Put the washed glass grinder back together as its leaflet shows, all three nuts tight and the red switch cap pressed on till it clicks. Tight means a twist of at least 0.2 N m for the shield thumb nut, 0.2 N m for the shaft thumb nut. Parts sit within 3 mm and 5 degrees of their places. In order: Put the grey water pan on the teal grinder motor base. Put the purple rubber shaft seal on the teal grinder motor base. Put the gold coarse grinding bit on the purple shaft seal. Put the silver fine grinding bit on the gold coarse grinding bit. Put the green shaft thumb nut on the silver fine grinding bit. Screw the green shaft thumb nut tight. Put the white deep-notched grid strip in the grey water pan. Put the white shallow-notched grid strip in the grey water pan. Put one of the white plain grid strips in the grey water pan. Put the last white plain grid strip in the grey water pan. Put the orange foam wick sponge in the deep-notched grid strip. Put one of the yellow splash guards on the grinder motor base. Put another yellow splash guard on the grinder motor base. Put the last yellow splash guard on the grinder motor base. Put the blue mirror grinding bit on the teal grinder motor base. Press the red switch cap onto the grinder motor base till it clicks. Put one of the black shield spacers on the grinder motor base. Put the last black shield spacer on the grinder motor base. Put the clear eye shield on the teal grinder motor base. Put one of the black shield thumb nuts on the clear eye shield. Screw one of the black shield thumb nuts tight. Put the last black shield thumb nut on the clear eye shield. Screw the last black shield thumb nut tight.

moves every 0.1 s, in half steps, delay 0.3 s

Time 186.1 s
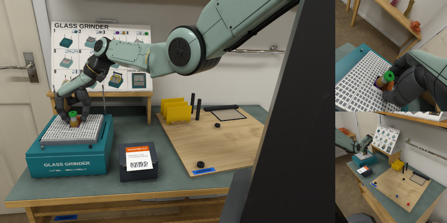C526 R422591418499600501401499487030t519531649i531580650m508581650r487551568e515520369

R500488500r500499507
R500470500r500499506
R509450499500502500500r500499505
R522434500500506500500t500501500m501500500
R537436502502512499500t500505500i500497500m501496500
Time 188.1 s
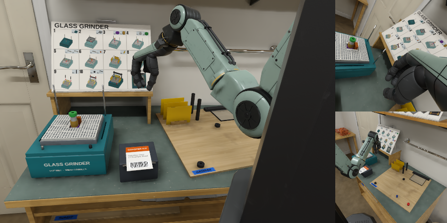C526 R485562434497600506422493562017t520538649i531574650m508574649r487549579e552545349

R572484591503540501500
R563486588502536503500
R552488576502530503500
R544490559503526501500
R534494544502520499500
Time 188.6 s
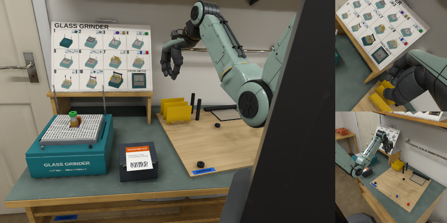C526 R509557460497600508454491588018t520537648i531574650m508575649r487549580e555541359

R519498528502512499500
R508500512
R502500503
hold
hold
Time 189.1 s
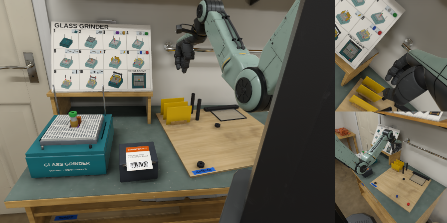C526 R518556472497600509471490595018t520537648i531574650m508575649r487549580e555538365

R500502500
R500512500e501512497
R500526500e502526499
R500538500e502538499
R500546500e501542497
R500548500e502544496
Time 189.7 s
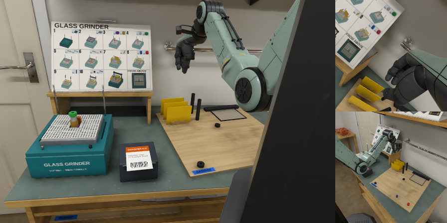C526 R518558473497599510471490595018t520537648i531574650m508575649r487549580e555541365

R500546500e502542496
R502542499e501540497
R502536499e502540499
R500536500e500540500
R500538500e500540500
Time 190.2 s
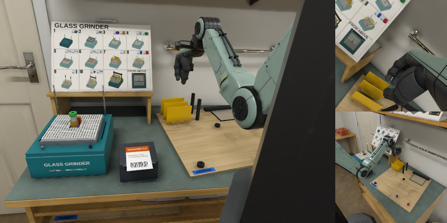C526 R518571473497599510471490595018t520537648i531574650m508575649r487549580e555553364

R500542500e502540499
R500540500e502540499
R500538500e500540500
R500538500e500540500
R500538500e500540500
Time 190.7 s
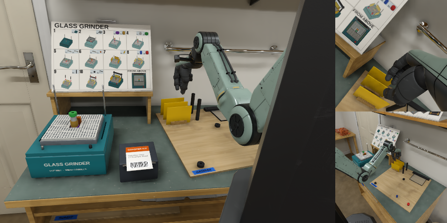C526 R518582473497599510471490595018t520537648i531574650m508575649r487549580e555564364

R500534500e500540500
R500526500e499538503
R500514500e499524503
hold
hold
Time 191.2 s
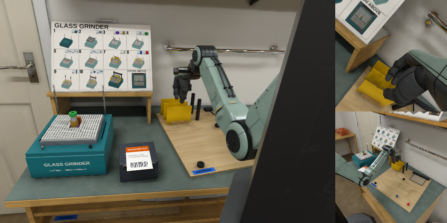C526 R518592473497599510471490595018t520537648i531574650m508575649r487549580e555575365

hold
hold
R501516502
R501528502
R500536500
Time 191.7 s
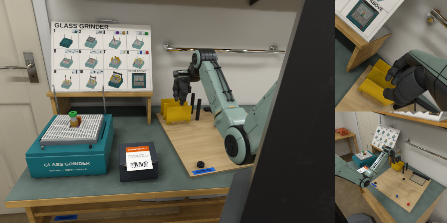C526 R518593473497599510471490595018t520537648i531574650m508575649r487549580e555576365

R500538500
R502534499
R502524499t500501500m500499500
R500512500t500504500i500496500m500496500
hold
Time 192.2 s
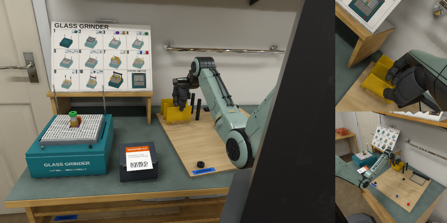C526 R518602473497599510471490595018t520537648i531574650m508575649r487549580e556577362

Rt500504500i500496500m500496500
R500500500t500503500i500496500m500496500
Rt500503500i500496500m500496500
Rt500503500i500496500m500496500
Rt500503500i500496500m500496500
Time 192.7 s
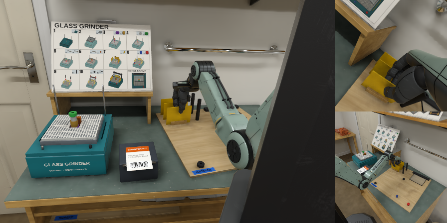C526 R518603473497599510471490595008t520542648i531570650m508570650r487549580e556577362

Rt500503500i500496500m500495500
Rt500504500i500496500
Rt500503499i499499499m500499499r500500499
Rt501509497i499497498m499498498r500500497
Rt501514495i498495498m499495497r500500496
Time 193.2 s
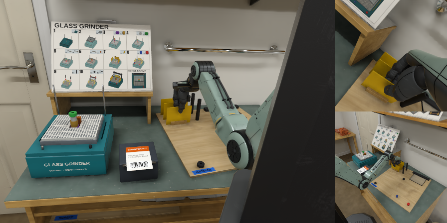C526 R518603473497599510471490595000t520545649i531564650m508564650r487549580e556577362

R500498500i499494498m499494497
R500482500t501513496i498493498m500493497r500500497
R499462498r500500497
R497440495500502500500t501513495r500500497
R492424491i499493497r500500497
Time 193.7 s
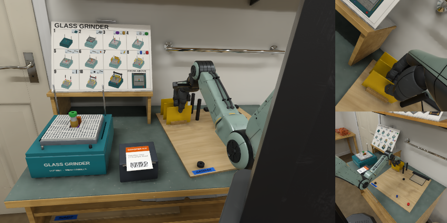C526 R518602473497599510471490595000t520547648i531564650m508564649r487549576e556577362

R477410477r500501497
R462408460500502500500
R444422444r500501497
R428444428497504499500
R419462422497504499500
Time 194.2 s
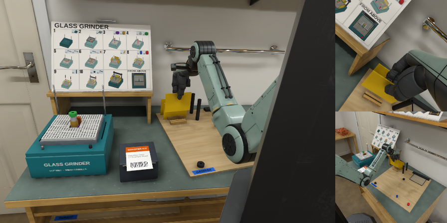C526 R513581468497599511473489596000t520547648i530564649m509564649r487550571e552575366

R412472422497504499500r500501498
R406476428497504499500
R401474434500504500500
R396474444500504500500
R393474454497504499500
